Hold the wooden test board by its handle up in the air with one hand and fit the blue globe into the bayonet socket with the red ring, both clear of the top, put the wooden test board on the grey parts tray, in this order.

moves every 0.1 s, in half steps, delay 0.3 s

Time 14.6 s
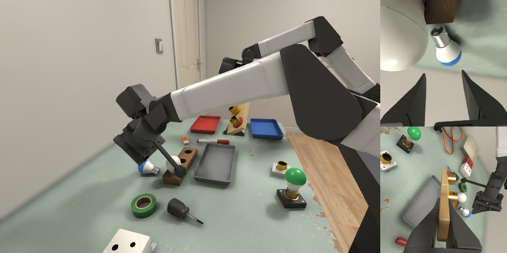C522 R540537391466550420424436492012 L457571364450558564440531426056

L492552519
L497544518497500495500
L503538511
hold
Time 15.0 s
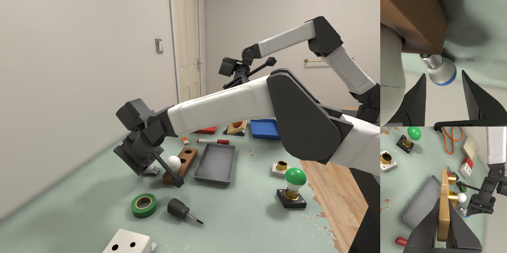C522 R540537391466550420424436492012 L454580366450558564440530426056

hold
hold
L510526503497500495495
hold
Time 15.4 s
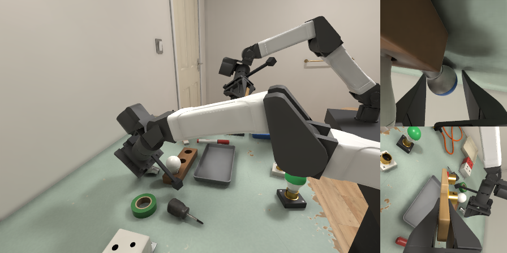C522 R540537391466550420424436492012 L453581368450558564440530426056

L505520506499500498495
hold
L505518506499500498495
hold
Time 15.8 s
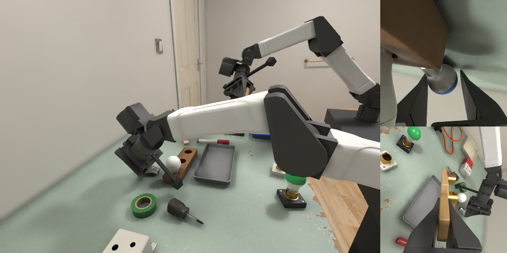C522 R540537391466550420424436492012 L454582367450559564441531425046

L507514504499500498495
L507514504
L507514504499500498495
L507516504497500497504
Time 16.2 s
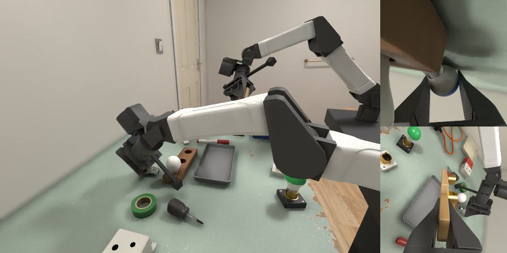C522 R540537391466550420424436492012 L453582367450559564441531425044

hold
L507514504
L505514504499500498500
hold
R489490507 L508486502
R475498520491502508500 L510436501500500500500
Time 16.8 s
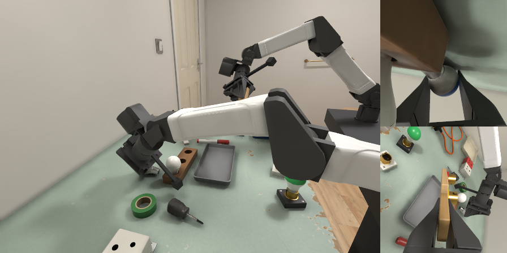C522 R540537391466550420424436492012 L454583368450559563441530425044

R470500524491504510500 L516388501499496504500
R480496517 L524346505498490514500
L532320512497484524500
L547320516496478532500
L562338517493472536500
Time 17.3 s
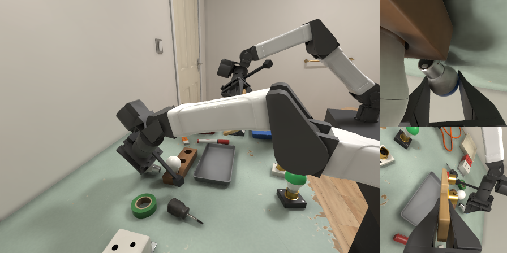C522 R536540394464549421425434494012 L457577366451563561443530424044

L576364511488468534500
L586386507484464533500
L596402502482460532500
L604416502481458534500
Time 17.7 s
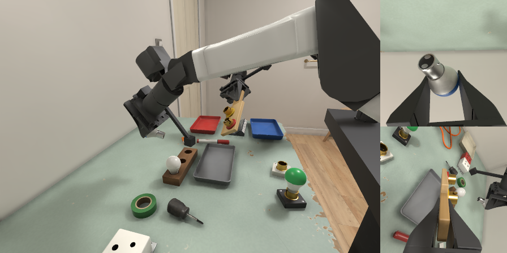C522 R536540394463549421425434494012 L467549369433556549451516414044

L613428501478454537500
L616452502478454537500
L616482504478458537500
L597506504483468528500
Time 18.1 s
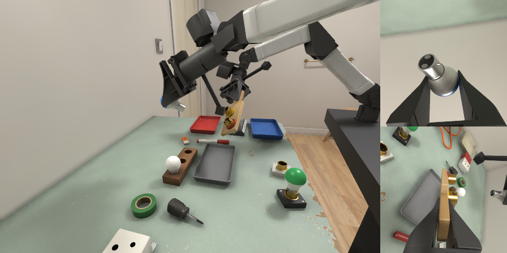C522 R536540394463549421425434494012 L485534370414546522472495404044

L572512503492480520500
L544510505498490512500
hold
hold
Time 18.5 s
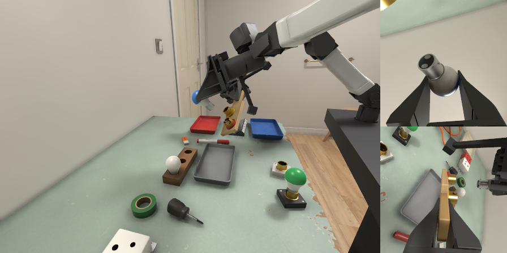C522 R536540394463549421425434494012 L504534371405530495498477403044

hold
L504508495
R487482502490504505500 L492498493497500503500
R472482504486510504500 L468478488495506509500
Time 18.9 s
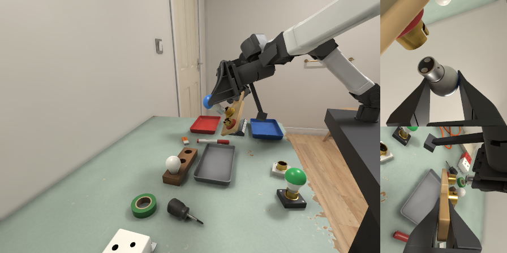C522 R536540394463549421425434494012 L508534372404527493501477403044

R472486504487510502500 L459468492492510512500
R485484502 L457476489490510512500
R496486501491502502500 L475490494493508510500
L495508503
